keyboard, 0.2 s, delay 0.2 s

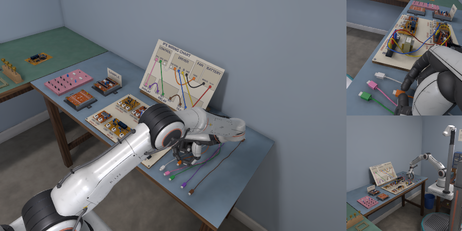R 125 879 681, -30 90 -32, -73 0 69, 1, tips 24 48 155, 26 76 158, 9 64 88, -14 61 79, -31 59 72. Base. Camera 1719, 7 66 74, 99 -11 0

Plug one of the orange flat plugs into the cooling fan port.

> d3 w2 x1
